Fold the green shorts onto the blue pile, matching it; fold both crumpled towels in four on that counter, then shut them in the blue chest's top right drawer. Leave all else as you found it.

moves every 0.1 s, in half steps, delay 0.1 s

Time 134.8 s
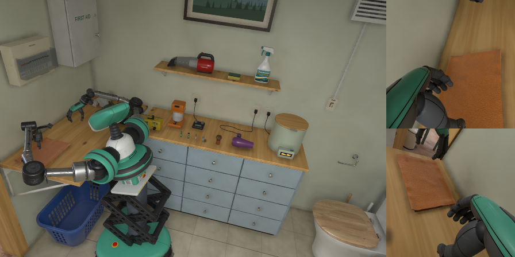C532 R319751652494600496415493447054t515513625i521581625m504581626r487582621l473584609e416733694 L285760584500600500536500407067t515494624i521412625m504412625r487412622l473412610e331731490

R507498513498488502500i500501500l500501500 L484520530500532500500i500498500r500498500
R504496507498490502500 L486520528502532500500t500503500i500497500m500498500r500497500l499495498
R503500505500490500500 L487522525502532500500m500498500
R502498502500494500500 L489522525500532502500t500503500i500498500m500497500r500498500l500497499
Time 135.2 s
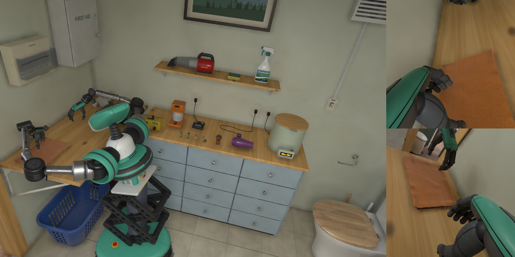C532 R320751654493600495420492440055t515512625i522582625m504582626r487582621l472585609e417733694 L282764591501600500512500401073t515497624i521409626m504410625r487409622l473410609e327735499

L491522523500530502500
L492526520500524500500
R500500500 L494530520500520500500
L494534520500518500500
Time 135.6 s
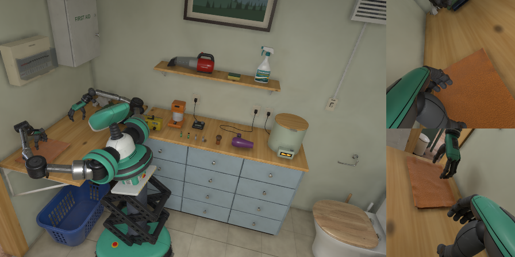C532 R320751654493600495420491440055t515512625i522582625m504582626r487582621l472585609e417733694 L280770595500600500493500400076t515499624i521408626m504407625r487408622l473406608e325738507

L496536517500518500500
L497536513500518500500
L498530509500516502500
L500526502500510502500
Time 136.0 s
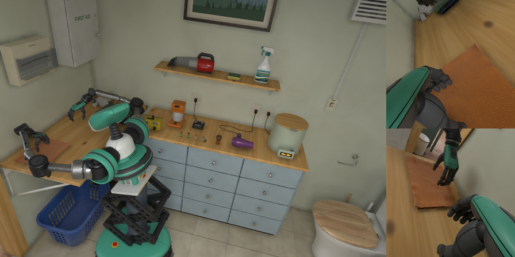C532 R320751654493600495420491440055t515512625i522582625m504582626r487582621l472585609e417733694 L279779599500600500478500402076t515499624i521408626m504407625r487408622l473406608e324742513

L500522500e500504500
L500520498
L500516500
L500516500
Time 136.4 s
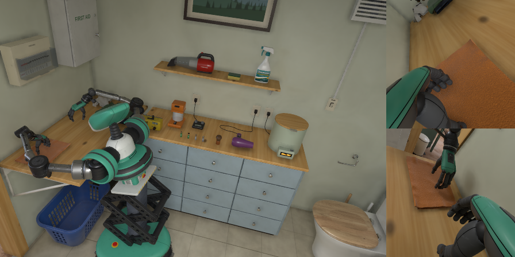C532 R320751654493600495420491440055t515512625i522582625m504582626r487582621l472585609e417733694 L279783599500600500478500402076t515499624i521408626m504407625r487408622l473406608e324744513

L500514500
L502510500
L502508500
Li500499500
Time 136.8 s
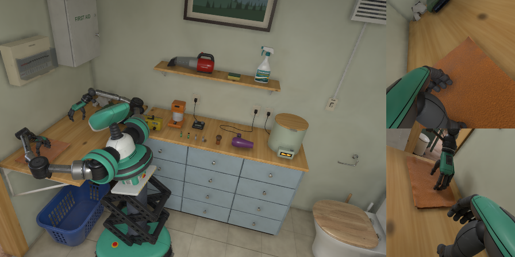C532 R320751654493600495420491440055t515512625i522582625m504582626r487582621l472585609e417733694 L279785599499600501478500402076t514499624i521408626m504407625r487408622l473406608e324745513

L500506500t501500500
Lm501500500
hold
Lt501499500r500501500l500501501
Lt501493500i500502500m500502500r500505500l500505502
L500506500500500498500t501487500i499506500m500504500
L500506500502500498500t501478499i499511500m500507500r500504500
Lt501478499i500512500m500508500r500504500l500504500
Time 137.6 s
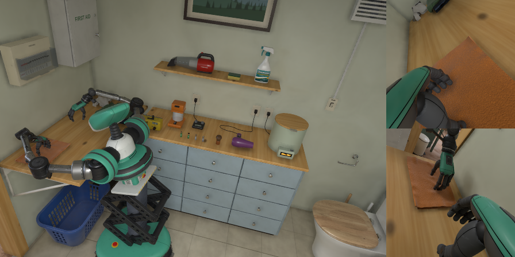C532 R320751654493600495420491440055t515512625i522582625m504582626r487582621l472585609e417733694 L279785599500600501478501402067t515492624i521411625m504409625r487412622l472411609e324745513

Lt500487499i500509500m500508500r500506500l500506500
L502506500500500500500i500506500m500506500r500507500
Lt500503500i500502500m500503500r500503500
L500506498t500511501i500496500m500498500r500497500l500497500
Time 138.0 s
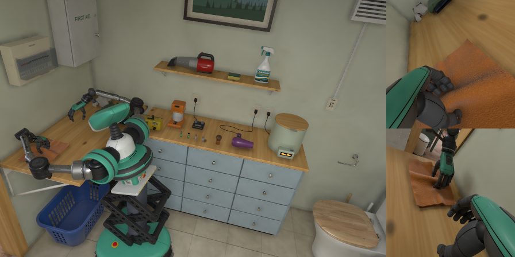C532 R320751654493600495420491440055t515512625i522582625m504582626r487582621l472585609e417733694 L279785599500600502478502402043t515477623i521420626m504418625r487419622l473417609e324745513

Lt500515501i500493500m500496500r500494500l500494500
Lt500515501i500493500m500496501r500494500
Lt500513500i500494499m500496500
Lt500510500i500496500m500497501
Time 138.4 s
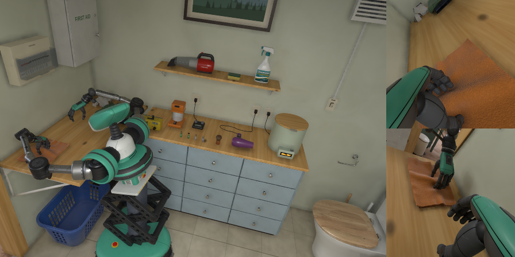C532 R320751654493600495420491440055t515512625i522582625m504582626r487582621l472585609e417733694 L279785599500600502478502402063t515491624i521414625m504414625r487413622l472411609e324745513

Lm500498500
Lt501500500i500502500m500502500r500503500l500501500
Lt501489500i500506500r500506500l500505500
Lt501478499i500511500m500505500l500505500
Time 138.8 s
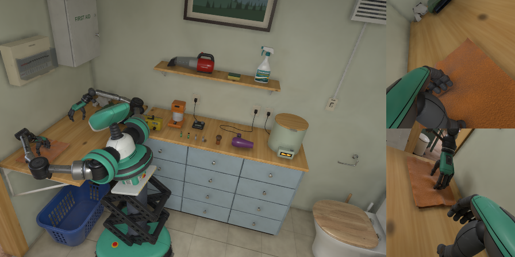C532 R320751654493600495420491440055t515512625i522582625m504582626r487582621l472585609e417733694 L279785599500600502478502402066t515494624i521414625m504414625r487415622l473414610e324745513

Lt502468496i500515499m500508499
Lt502472494i500515498m500510499r500504500l500504500
Lt501485496i500512498m500510499r500509500l500508500
Lt500499500i500507499m500508500r500511500l500510500
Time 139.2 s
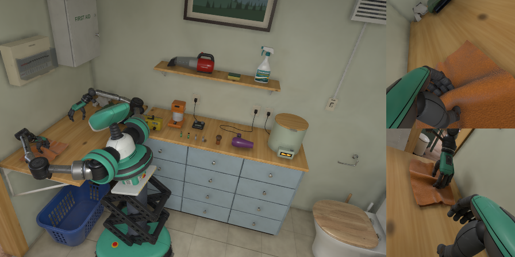C532 R320751654493600495420491440055t515512625i522582625m504582626r487582621l472585609e417733694 L279785599500600502478502402022t517463620i521429624m504423624r487422622l473421610e324745513

Lt499504502i500503500m500504500r500507500
Lt499511503i500497501m500499501r500499500l500499500
Lt499517503i500491501m500495501r500493500l500493500
Lt499518503i500490501m500494501r500492500l500492500
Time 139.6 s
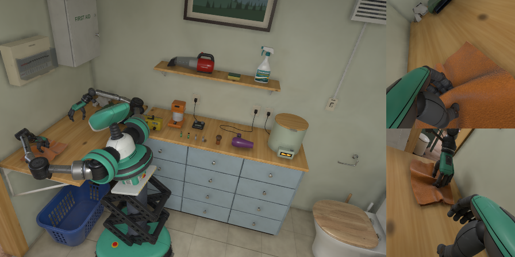C532 R320751654493600495420491440055t515512625i522582625m504582626r487582621l472585609e417733694 L279785599500600502478502402027t516469622i521430624m504426624r487427622l473425610e324745513

Lt499517502i500490501m500494501
Lt499513501i500493501
Lt500510500m500497500
Lt500507500m500498501
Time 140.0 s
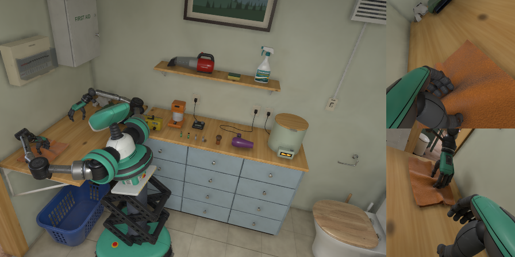C532 R320751654493600495420491440055t515512625i522582625m504582626r487582621l472585609e417733694 L279785599500600502478502402053t514487624i521420626m504420625r487420622l473418610e324745513

Lt501496500i500501500m500500501r500505500l500504500
Lt501483498i500507499m500504499l500505500
Lt502473495i500513498m500507498
Lt503470492i500515497m500508498r500502500
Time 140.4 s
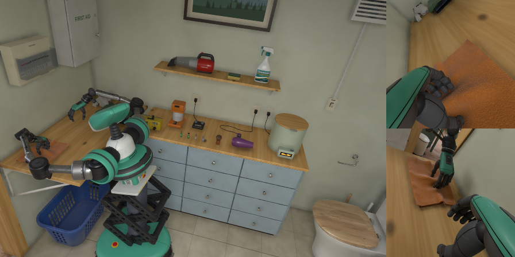C532 R320751654493600495420491440055t515512625i522582625m504582626r487582621l472585609e417733694 L279785598500600502478502402036t515475623i521425625m504423624r487425622l473423610e324745513

Lt502478494i500513498m500508499r500504500l500504500
Lt500493499i500507499m500506500r500506500l500506500
Lt500501502i500504500m500505500r500506500l500507500
Lt499505503i500502501m500504501r500506500l500506500
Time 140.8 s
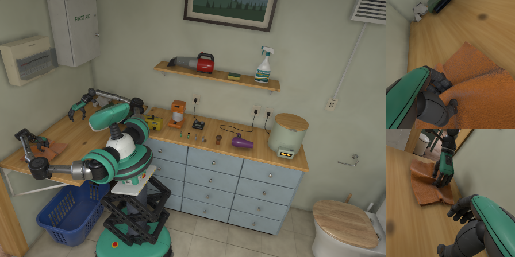C532 R320751654493600495420491440055t515512625i522582625m504582626r487582621l472585609e417733694 L279785599500600502478502402012t517459619i521434624m504430624r487430622l473428610e324745513

Lt499505503r500505500l500505500
Lt499506502i500501500r500504500
Lt500501501i500503500m500503500r500503500l500503500
Lt500503501i500502500r500503500
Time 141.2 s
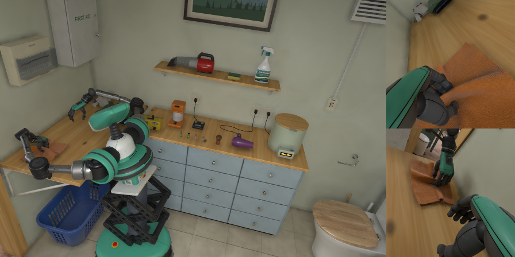C532 R320751654493600495420491440055t515512625i522582625m504582626r487582621l472585609e417733694 L279785599500600502478502402013t516462621i521436625m504433625r487436622l472435610e324745513

Lt500496499i500505499m500504499
Lt501489496i500509497m500506498r500502500l500502500
Lt502484494i500511497m500507498
Lt502484494i499511497
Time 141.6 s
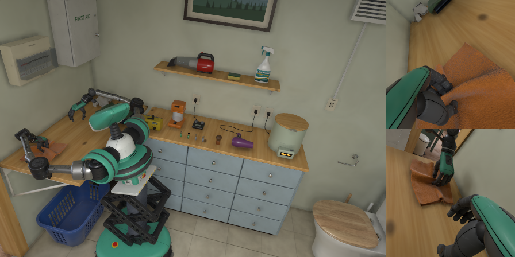C532 R320751654493600495420491440055t515512625i522582625m504582626r487582621l472585609e417733694 L279785598500600502478502402006t516459621i521438624m504437624r487438622l472437610e324745513

Lt502484494m501505499r500502500l500501500
Lt502484493i499512496m501506499r500503500l500502500
Lt502484493l500503500
Lt502483493i500513496m500507498r500503499
hold
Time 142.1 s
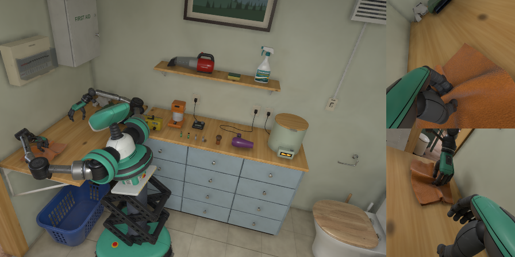C532 R320751654493600495420491440055t515512625i522582625m504582626r487582621l472585609e417733694 L279785598500600502478502402004t516457621i521439625m504438625r487442622l472440610e324745513

L500506500t502483492i500513496m500507498l500501500
Lt502482492i499514496m500508498r500502500l500502500
Li499514495
Li499514495
Lt502480491i500515495m501508497r500502500l500501500
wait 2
Lm500509497l500501500
Lt502481492i499514495
Lt502483492m500508497r500502500
Lt501485494i499512496r500501500
Lt500494498i500508498m500505499r500498500l500498500
Lt499507501i500500499m500499499r501493500l500494500
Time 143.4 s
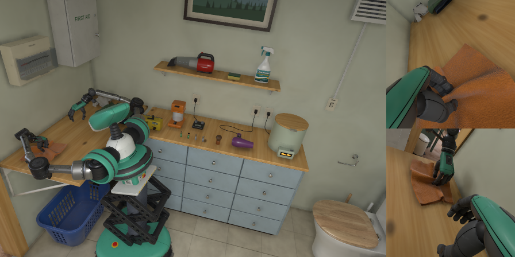C532 R320751654493600495420491440055t515512625i522582625m504582626r487582621l472585609e417733694 L279785599500600502478502402005t516459623i521440626m504439626r487443622l472442610e324745513

Lt499511502i500498500m500498500r501492499l500492500
Lt499512502i500497500
Lt499511502m500498500r500498500
Lt499514502i500494500m501495500r500497500l500496500
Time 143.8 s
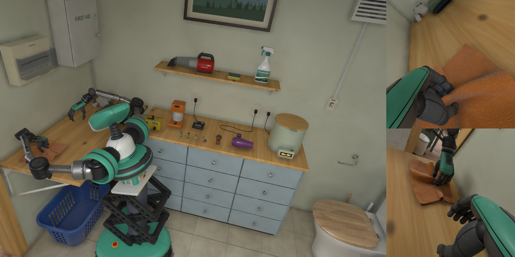C532 R320751654493600495420491440055t515512625i522582625m504582626r487582621l472585609e417733694 L279785599500600502478502402014t515466623i521438625m504438625r488436621l472435610e324745513

Lt500513502m501494500
Lt500513502i500495500
hold
Lt500513501i501495500m500495501r500497500l500497500
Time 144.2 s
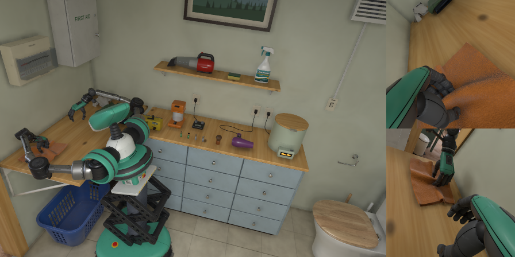C532 R320751654493600495420491440055t515512625i522582625m504582626r487582621l472585609e417733694 L279785599500600502478502402026t515473624i521432625m505432625r488434621l472432610e324745513

Li501495500
Lt500514500i500493500m499493500r500495500l500495500
Lm499494500
Lt501513500i500493500m499492500r500494500l500495500
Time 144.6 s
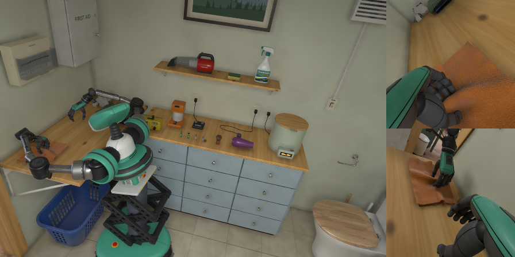C532 R320751654493600495420491440055t515512625i522582625m504582626r487582621l472585609e417733694 L279785599500600502478502402040t514481624i521426625m504426625r488429621l472427610e324745513

hold
Lt501513500i500492500m500493500r500494500l500495500
hold
Lt500511500i500492500m500493500r500495500l500494500
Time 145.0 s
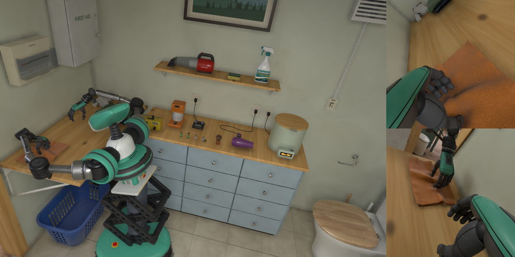C532 R320751654493600495420491440055t515512625i522582625m504582626r487582621l472585609e417733694 L279785599500600502478501402057t516491624i521419625m504419625r488422621l472421610e324745513

Lm500494500
Lt500508500i500493500m500492500r500495500l500495499
Lt500502500i500498500m500496500r500498500l500498499
Lt500487500i500507500m500503500r500503500l500503500
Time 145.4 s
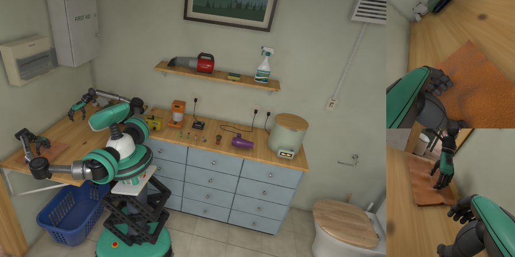C532 R320751654493600495420491440055t515512625i522582625m504582626r487582621l472585609e417733694 L279785599500600502478501402067t515496624i521414625m504414624r488418621l472416609e324745513

Lt501475499i500513500m500508500
Lt502467496i499517499m500510500
Lt501476496i499514499m500509500r500504500l500504500
Lt500490498i500507499m500504500r500502500l500502500
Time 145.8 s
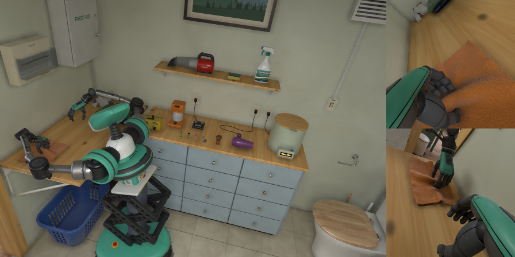C532 R320751654493600495420491440055t515512625i522582625m504582626r487582621l472585609e417733694 L279785599500600502478502402024t516466621i520429625m504424624r488423621l472421609e324745513

Lt499509501i500496500m500497500r500497500l500497500
Lt499522503i500487501m500491501r500492500l501494500
Lt499525503i500485501m500490501r500491500l501493500
Lt499522502i501487501m500491501
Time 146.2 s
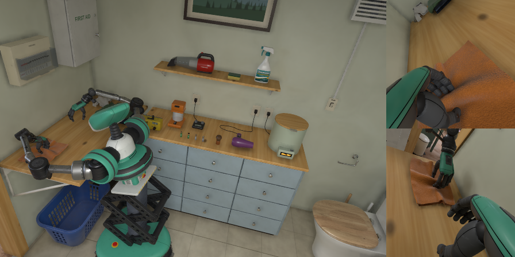C532 R320751654493600495420491440055t515512625i522582625m504582626r487582621l472585609e417733694 L279785598500600502478502402049t515482624i520419625m504417625r488417621l473415609e324745513

Lt500517500i501491500l500497500
Lt500512499m501496500l499498500
Lt501509499
Lt501509499i500495499m500495500r500497500l500498499
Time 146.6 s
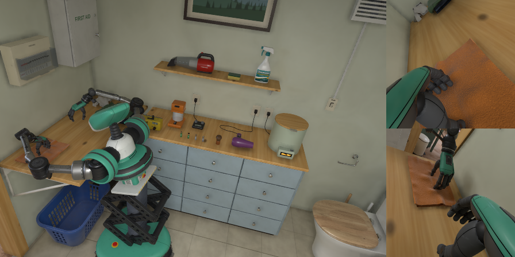C532 R320751654493600495420491440055t515512625i522582625m504582626r487582621l472585609e417733694 L279785599500600502478502402069t514496624i521412625m504413625r488414621l472412609e324745513

Ll500497499
Lt501510499i500492499m500492500r500495500l500496499
Lr500496500l500498500
Lt501510499i500492499m500490500r500494500l500496498
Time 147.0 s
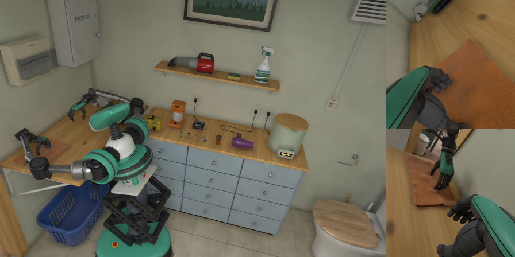C532 R320751654493600495420491440055t515512625i522582625m504582626r487582621l472585609e417733694 L279785599500600502478502402081t515502624i521405625m504407625r488409621l472408608e324745513

Li500494500m500492500
L500502500t501506500i499497501r500498500l500497499
L500496500t501503500i499500501
L502486500t500494502i500504501m500500501r500503500l500503501
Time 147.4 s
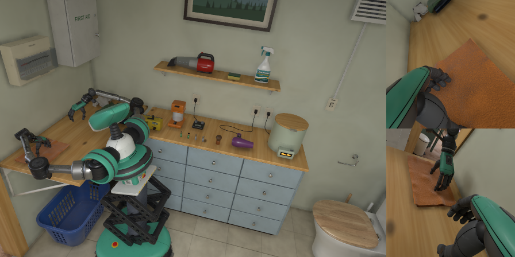C532 R320751654493600495420491440055t515512625i522582625m504582626r487582621l472585609e417733694 L279785598500600502478502402091t516507624i521401625m504402625r488405621l472404607e324745513

L502474500498500500500t500481502i500510501m500506501r500504500
L500464500t500470500i500515501m500510500l500502501
L500462502498500500500t501470498i500515501m500509500
L500470500t499510499i500496499m500500499r500498500l500499500
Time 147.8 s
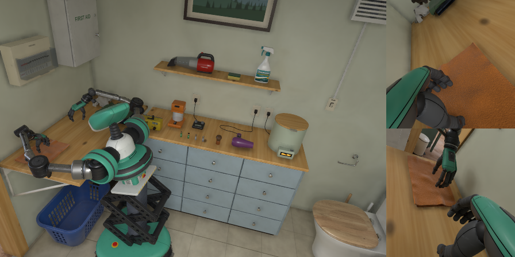C532 R320751654493600495420491440055t515512625i522582625m504582626r487582621l472585609e417733694 L279778599500600500478500402050t516478625i521416627m504410625r488409621l472407608e324742514

L500486500m500497500
hold
hold
hold
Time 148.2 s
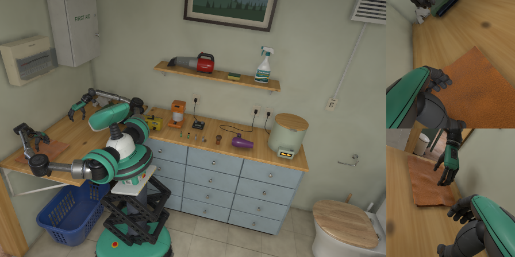C532 R320751654493600495420491440055t515512625i522582625m504582626r487582621l472585609e417733694 L279776599500600500478500402076t514498625i521407625m504408625r488407621l472406608e324741514

R484508467500492500500t500498500i499501500m500501500r500501500l500501500 L480498503500498500500
R468518433502482500500t500497500i499503500m500502500r500503500l500502500 L459496507500494500500
R463524420502480498500t500496500i500504500m500504500r500504500 L451498509500492500500
R464522424502480498500t500498500i500502500m500502500r500502500l500502500 L454500506500494500500
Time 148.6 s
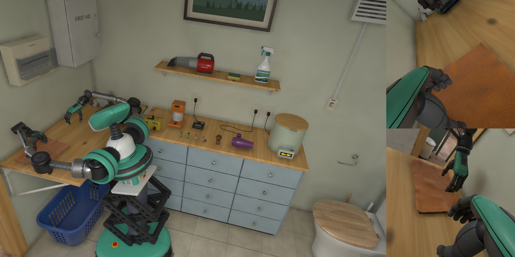C532 R313755641495600495428493431061t515509625i521585625m504585625r487586622l472587609e408732692 L271776600501600500482500402076t514498625i521407625m504408625r488407621l472406608e324740522

R467522428502480500500t500496500i500504500m500504500r500504500l501501500e446494478 L463498507500494502500
R470520431500480500500i500502500r500502500l500503500 L469498507498492502500
R473520434500480500500t501495500i500504500m500505500r500504500l500503499 L476498503498492502500
R476524438502480500500t501498500m500502500l500503499 L486498501500494500500
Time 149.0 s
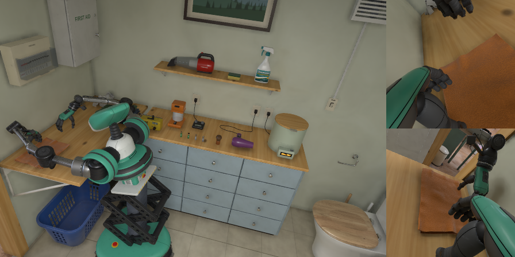C532 R308759627497600495438494422068t515505625i521588625m504588626r487588622l473590609e395732686 L265776601500600500487500401076t514498625i521407625m504408625r488407621l472406608e326739531

R476524440502480500500t500496500i500504500m500504500r500504500l500505498 L492498502
R479522443500482500500i500503500r500503500 L498500500
R481524445500486500500e460500470
R482524447502488500500
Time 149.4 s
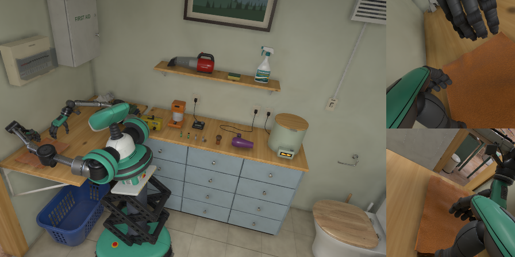C532 R302765613498600496450496413075t515502625i521592625m504592626r487593622l473592608e385733679 L264776601500600500488500401076t514498625i521407625m504408625r488407621l472406608e326738532

R482522447502488500500 L500500500
R482526447502490500500 L500504500
R482526449502490502500
R484524450502490502500 L502502500
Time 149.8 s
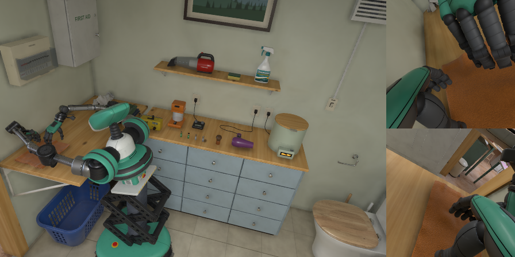C532 R299770603499600497457497410076t515502625i521592625m504592625r487593622l473592608e377735672 L264776601500600500488500401076t514498625i521407625m504408625r488407621l472406608e326739533

R488524456502490500500 L502502500
R490524463504488499500
R492524475502488500500e480502476 L500502500
R496522484502490500500e488504484 L500504500
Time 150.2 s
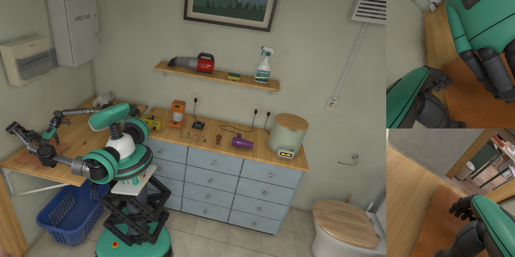C532 R296776595500600499465499406076t515502625i521592625m504592625r487593622l473592608e371736665 L264777601500600500488500401076t514498625i521407625m504408625r488407621l472406608e326739532

R499520494e494508493 L500506500
R500518498 L500508500
R500520500498500500500 L502514500
R500520500 L502516500502500502500
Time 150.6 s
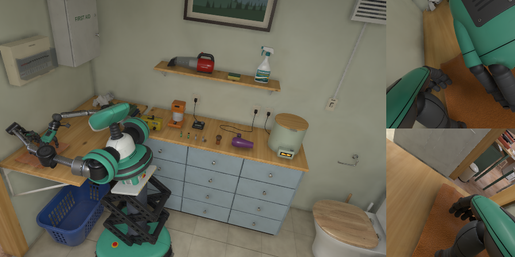C532 R296781594500600499467499405076t515502625i521592625m504592625r487593622l473592608e371738664 L264780601500600500488500401076t514498625i521407625m504408625r488407621l472406608e326740532

R500518502 L500520500
R500518500 L500522498502500500500
R502518500498500500500 L500522500
R502516500 L500522500
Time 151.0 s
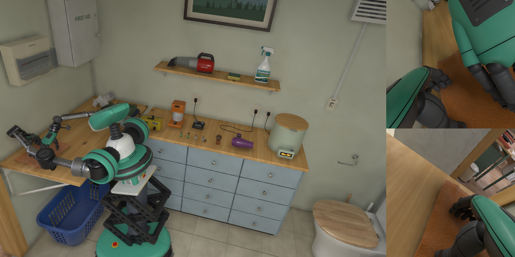C532 R296785594500600498467498406076t514501625i521592625m504592625r487593622l473592608e371741665 L264784601500600501488501401076t515499625i521407625m504408625r488407621l472406608e325743530

L502514500
hold
Rt501500500 Lt501499500
R500506500 Li501501500r500501501
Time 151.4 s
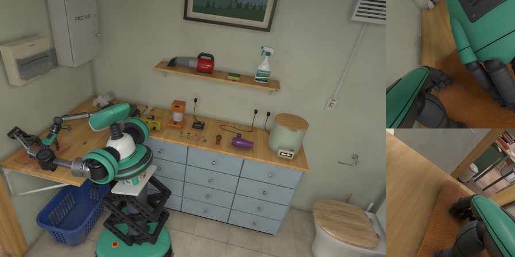C532 R296785594499600498467498406076t514501624i521592625m504592625r487593622l473592608e371741665 L264785601500600502488502401077t514499624i521407625m504407625r488406621l472406608e325744529

Rt501502500i500498500m500497500r500498500l499500500 Lt502498500i501503500m500503500r500504500l500502501
Rt501506501i500496501m500498500r500494500l499496501 Lt501494501m500502500r500507500l500505502
Rt501517501i500490501m500495500r500494500 Lt502482501i500509501m500505500r500507500
Rt502527499i500486500m500493500 Lt502471498i499515500m500507499l500504501
Rt502526497i500487499r500498500 L498506500t502473497i499514500m500507499r500503500
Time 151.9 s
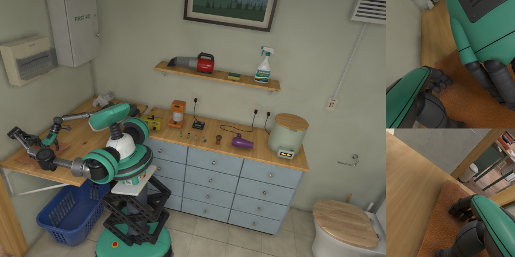C532 R296785594499600499467498406057t515513625i521584626m504588625r487587622l473585610e371741665 L264785601500600501488501401057t515486625i521416626m504413625r488413622l472412610e325744529

Rt502522495i500487498m500491499r500495500l500498499 Lt502478495i500514498m500510499r500506500l500505500
Rt501511497i500488498m500488499r500489500l500493499 Lt501490498i500512499m500511500r500511500l500510500
Rt500503499i500491499r500488500l499493499 Lt500498499i500508499r500512500
Rt499494501i500499500m500498500r500495500l499496499 Lt499506502i500501500m500502501r500505500l500504500
